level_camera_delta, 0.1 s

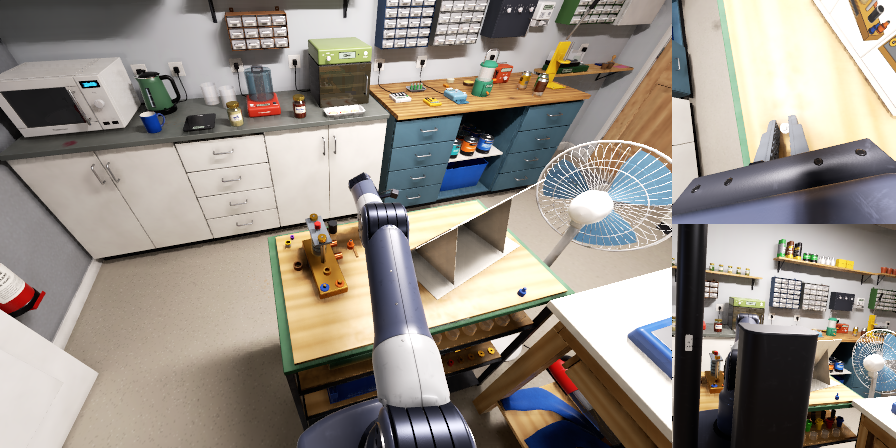R 182 719 775, 45 88 14, 31 -1 -95, 16. Base. Camera 759, 0 68 73, 100 0 0

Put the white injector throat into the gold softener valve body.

R500500500500500500484 B500500500
